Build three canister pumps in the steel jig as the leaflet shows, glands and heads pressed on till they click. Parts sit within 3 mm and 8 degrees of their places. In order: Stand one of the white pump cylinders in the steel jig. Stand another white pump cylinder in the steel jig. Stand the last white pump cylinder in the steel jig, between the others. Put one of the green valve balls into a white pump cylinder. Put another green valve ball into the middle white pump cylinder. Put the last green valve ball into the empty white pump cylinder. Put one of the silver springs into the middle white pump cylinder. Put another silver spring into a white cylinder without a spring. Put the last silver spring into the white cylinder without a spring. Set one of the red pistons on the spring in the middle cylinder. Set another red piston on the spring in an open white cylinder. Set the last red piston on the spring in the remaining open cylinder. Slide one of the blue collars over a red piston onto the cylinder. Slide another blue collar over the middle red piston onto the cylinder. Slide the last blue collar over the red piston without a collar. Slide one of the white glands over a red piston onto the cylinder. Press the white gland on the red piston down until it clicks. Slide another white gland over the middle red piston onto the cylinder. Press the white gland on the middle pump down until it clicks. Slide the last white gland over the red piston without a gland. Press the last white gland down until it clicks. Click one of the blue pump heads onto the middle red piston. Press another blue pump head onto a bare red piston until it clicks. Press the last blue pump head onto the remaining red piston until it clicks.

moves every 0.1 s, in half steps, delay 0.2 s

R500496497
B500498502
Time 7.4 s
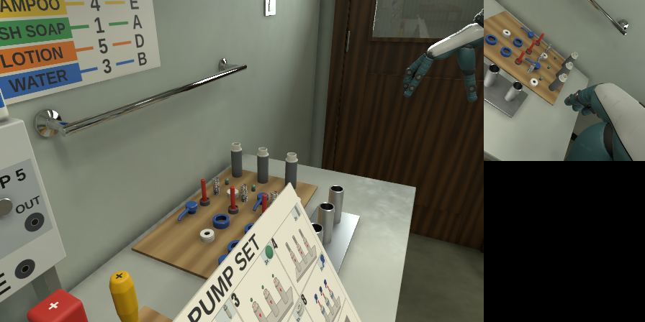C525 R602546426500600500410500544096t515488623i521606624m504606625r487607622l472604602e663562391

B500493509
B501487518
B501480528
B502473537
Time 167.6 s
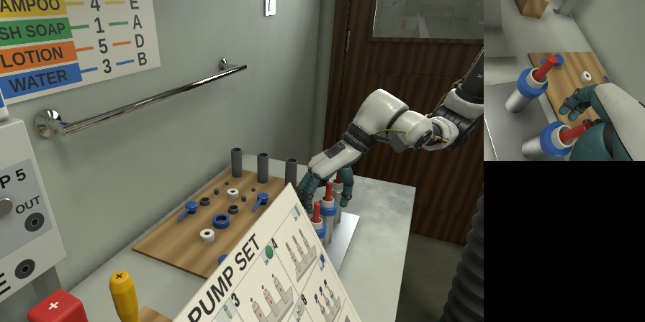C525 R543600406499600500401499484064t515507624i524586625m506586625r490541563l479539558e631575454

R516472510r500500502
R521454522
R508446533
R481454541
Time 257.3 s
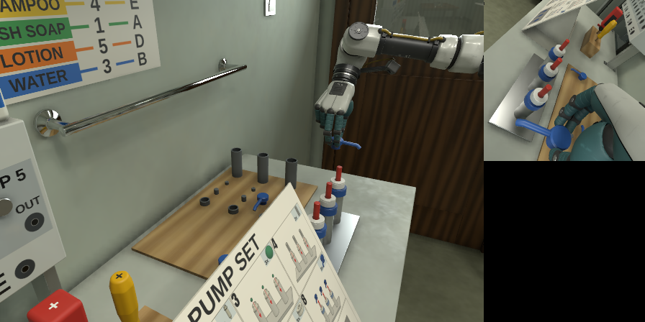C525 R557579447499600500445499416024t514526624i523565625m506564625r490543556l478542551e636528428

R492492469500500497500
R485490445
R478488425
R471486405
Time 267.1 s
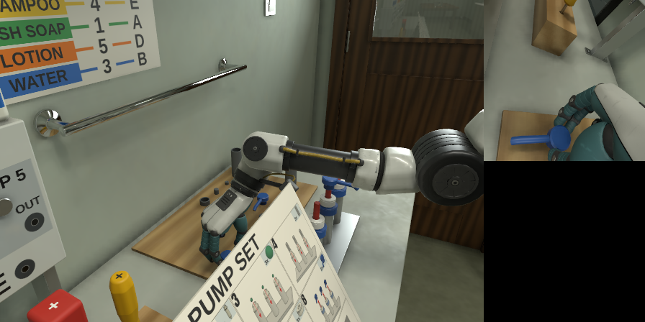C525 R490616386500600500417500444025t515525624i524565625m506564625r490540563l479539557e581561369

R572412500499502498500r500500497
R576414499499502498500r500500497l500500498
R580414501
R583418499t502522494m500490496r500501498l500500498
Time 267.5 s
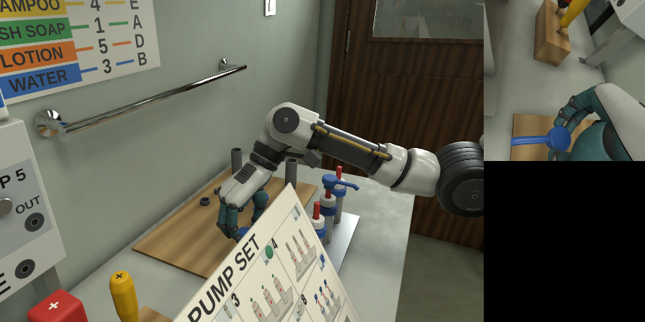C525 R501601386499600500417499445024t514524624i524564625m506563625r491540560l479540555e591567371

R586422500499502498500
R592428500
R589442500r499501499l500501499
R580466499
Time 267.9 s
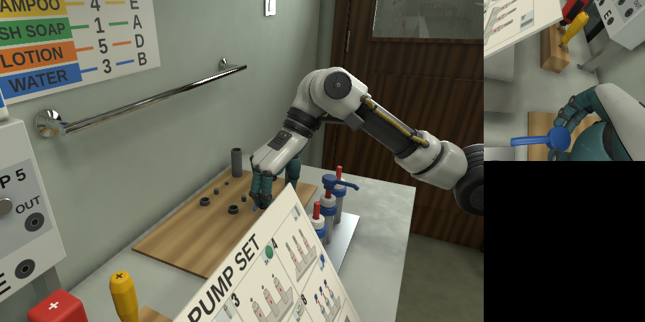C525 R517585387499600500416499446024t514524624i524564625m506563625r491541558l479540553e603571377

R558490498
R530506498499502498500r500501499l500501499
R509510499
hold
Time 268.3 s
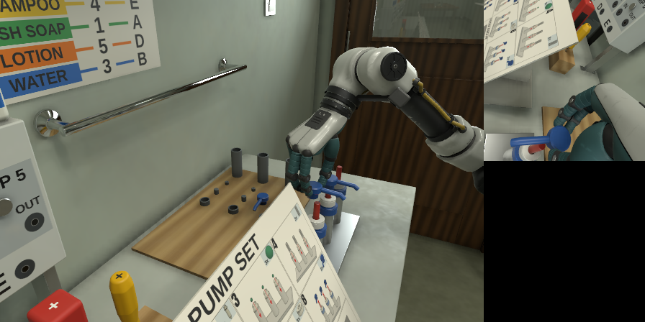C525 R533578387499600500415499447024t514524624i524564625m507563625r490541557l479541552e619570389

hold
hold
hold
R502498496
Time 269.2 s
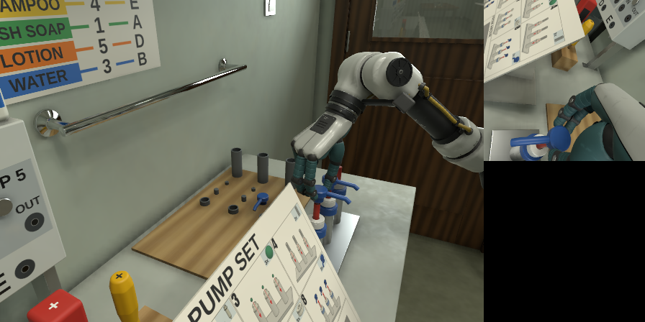C525 R534580387500600500415500448024t514524624i524564625m507563625r490542556l478542551e621570389

R500510500
R500512497
R500514497
R500516497t504522494r500501499
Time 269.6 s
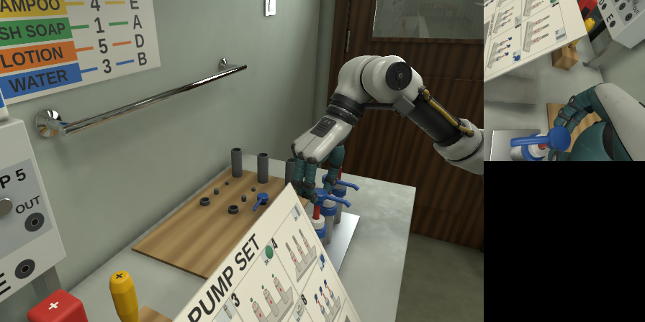C525 R534582387500600500414500448024t514524624i524564625m507563625r490542556l478542551e622571388

R499516498
R502516499
R502520499
R502522499
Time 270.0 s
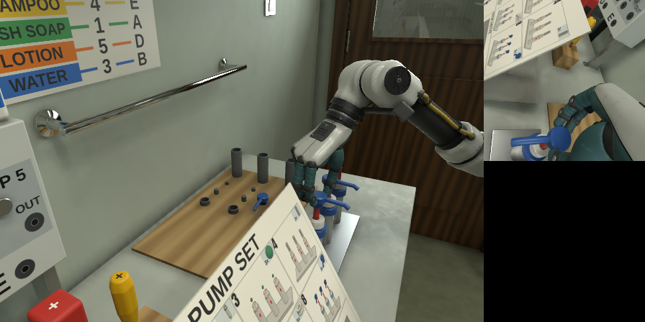C525 R534583387499600500414500448024t515524624i524563625m506563625r490543556l478542551e622571387

hold
hold
R502504499
R502496499
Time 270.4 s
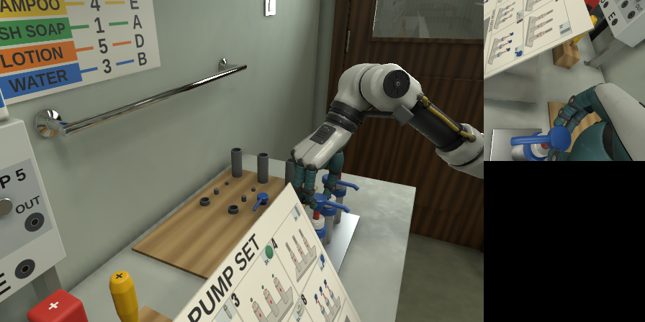C525 R534585387499600500414499448024t515524624i524563625m506563625r490543556l478542551e622572387

R500494497
hold
hold
hold
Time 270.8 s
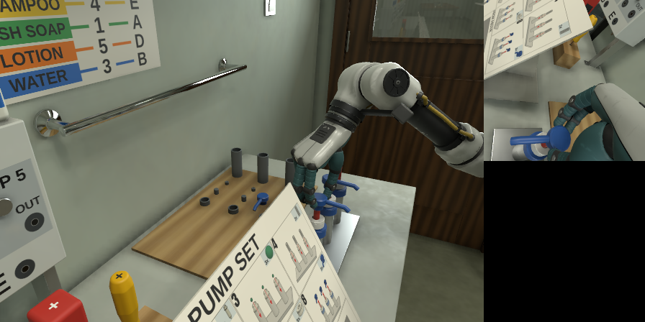C525 R534584387500600500414500448024t515524624i524564625m506563625r490543556l478542551e622571387

hold
R499496498
hold
R498496497
hold
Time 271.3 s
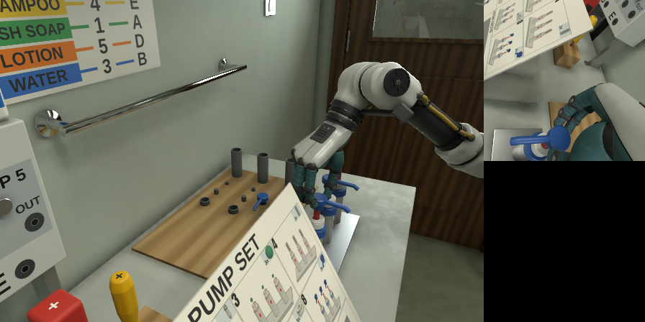C525 R534584387500600500414500448024t515524624i524564625m506563625r490543556l478542551e622571387

hold
Rt502522494
hold
Rt501512497i499494498m500495498
Rt501500500i500500501m500499500
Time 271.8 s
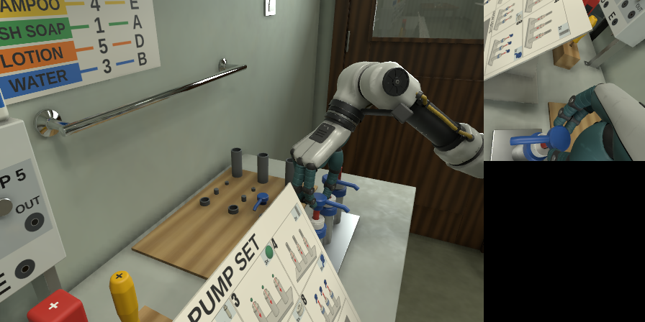C525 R534584387500600500414500448024t515524624i524564625m506563625r490543556l478542551e622572387

Rt500498500i500502500m500502500
Rt500496500i500504500m500504500
Rt500491500i500512499m500513500r500499502l500499501
Rt500487500i500517500m500517500r500498506l501497503
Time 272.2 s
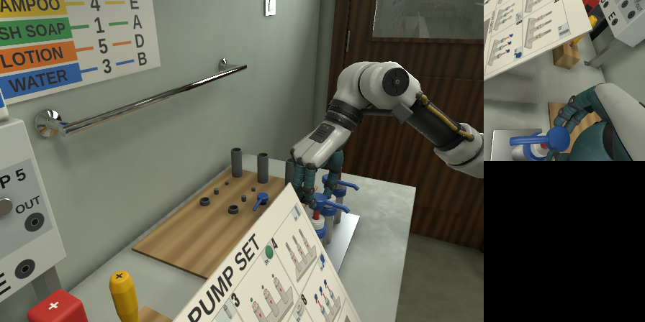C525 R534584387500600500414500448028t515522625i524565626m507565625r490543556l478542551e622572387

Rt500492500i499513500m500513500r500499504l501498505
Rt500497500i499506500m500506500r500497504l500499504
Rt500501500r500499505l500500502
Rl500501503
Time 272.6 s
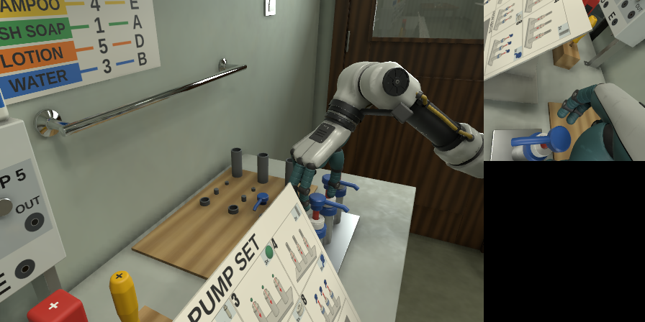C525 R534584387500600500414500448055t515511625i524581626m507581625r490541560l479539554e622572387

R500492500t500501500
R500480503r500500502l500500503
R495470516
R485468538
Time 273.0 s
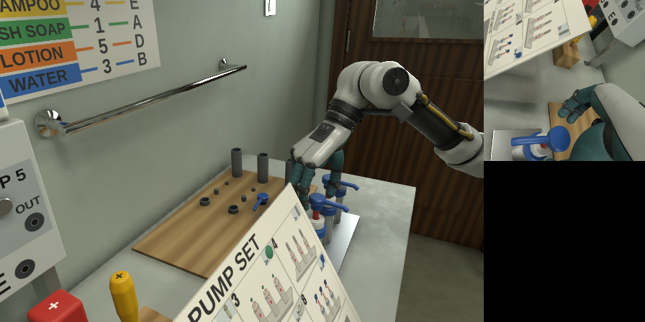C525 R534583387500600500414500448054t515512625i523581625m507581625r490540565l479540558e622571387

R477480564
R470498581
R467516591500506500500
R467528591501514502500
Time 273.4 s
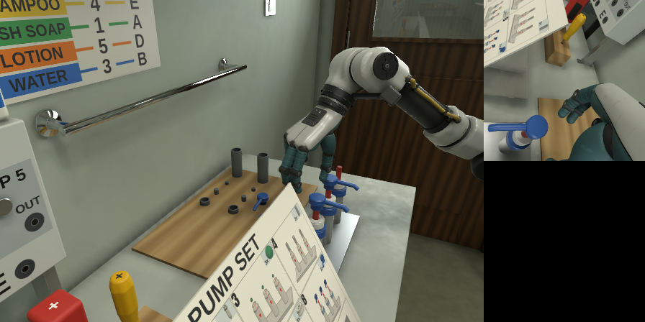C525 R531579396500600500414500448054t515512625i523581625m507581625r490540566l478539559e620566396

R467536588501522502500
R469540587501530502500
R470546585503534500500
R470550585503536500500
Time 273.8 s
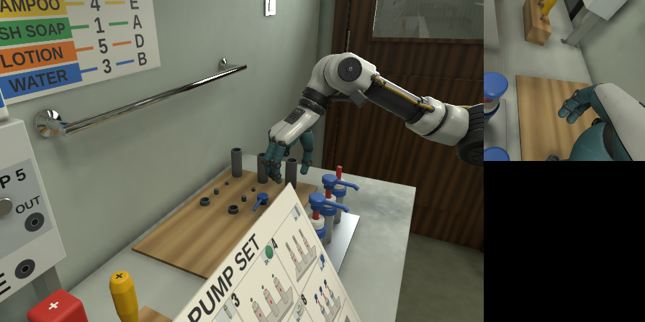C525 R524585414500600500410500457054t515512625i523581625m507581625r490540566l478539559e617561402

R470554581501536502500
R470556581501536502500
R472560577503536500500
R474566573503536500500
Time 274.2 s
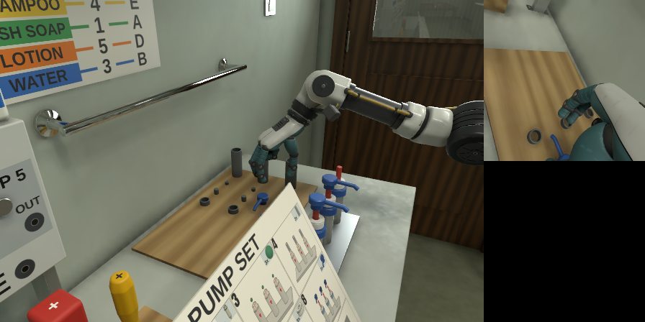C525 R518595432500600499402500480054t515512625i523581625m507581625r490540566l478539559e611560402

R478566562503534500500
R483560544503530500500
R490546527503524500500
R495532511503518500500
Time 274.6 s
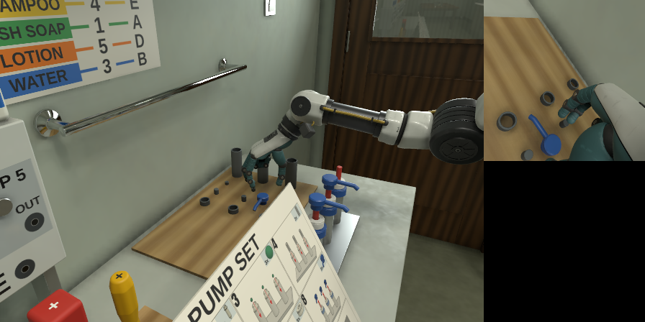C525 R513608446500600499400500503054t515512625i523581625m507581625r490540566l478539559e602558400

R500514503503512500500
R500506497
hold
hold
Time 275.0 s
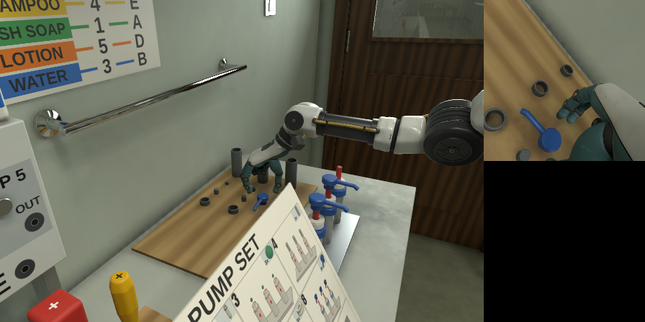C525 R512615449500600500401500514054t515512625i523581625m507581625r490540566l478539559e598557398

hold
R499502496t500505500i500495500m500495500
R501510494
R501516494i500495500m500495500
R502516496t500504500i500495500m500495500
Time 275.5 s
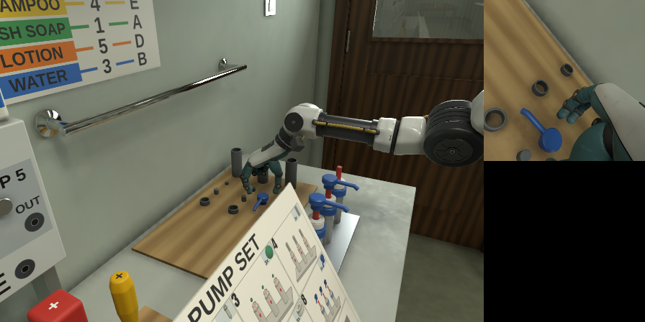C525 R511615449500600501401500515052t515513625i523580626m507580625r490540566l478539559e598558397

R500512497t500504500i500495500m500495500
R502506499t500504500i500495500m500495500
R502500499498500501500t500505500i500495500m500495500
Rt500505500i500495500m500495500
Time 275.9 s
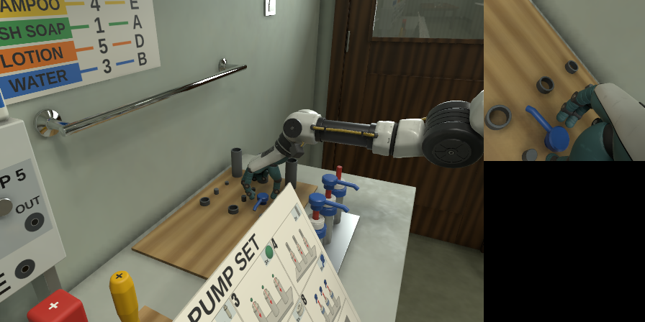C525 R511619448500600500401500515040t515519625i523573626m507573625r490540566l478539559e596558396

Rt500505500i500494500m500495500
Rt500505500i500494500m500495500
Rt500501500i500494500m500494500
Rt500506499i500498499m500498499
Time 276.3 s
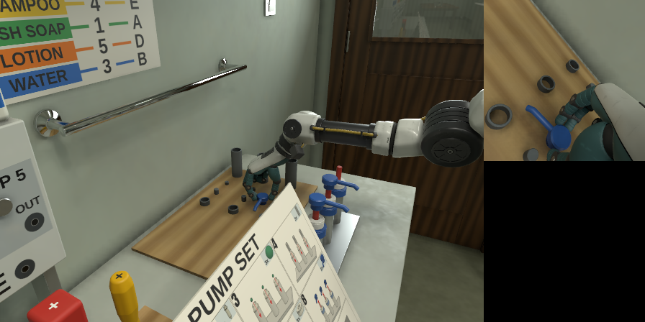C525 R511620448500600499401500515029t515524625i523567626m507568626r490540566l478539559e596557397

Rt501515496i499495498m499495497r500501498l501500498
Rt502524493i499492497m499493496r500500497
Rt502523493i499490497m499491496l501501497
R503496498t502522493i499488496m500489496r500500497
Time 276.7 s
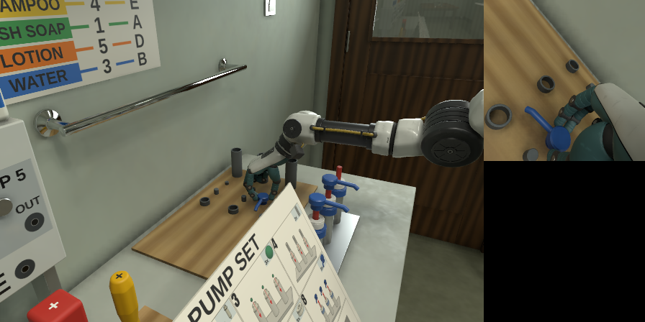C525 R511620448500600500401500515026t515524625i524565625m507566625r490540565l479539559e596557397

Rr500500497l500500498
Rl500500498
Ri498489497r500500497l500500498
hold
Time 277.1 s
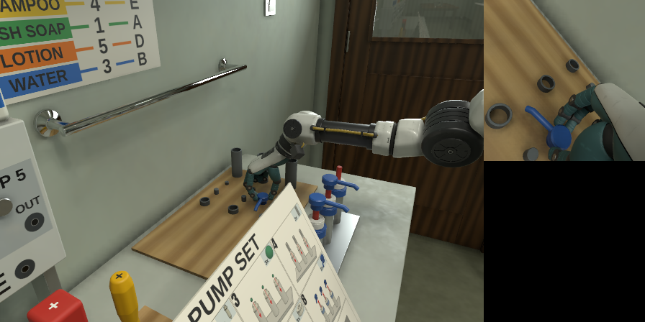C525 R512620448500600500401500514024t515526624i525565625m506565625r491540562l479540556e596557397

Rr500501497l500501498
R502490499502494499500
R503482498503484500500
R503470498503474500500r499501499l500501498
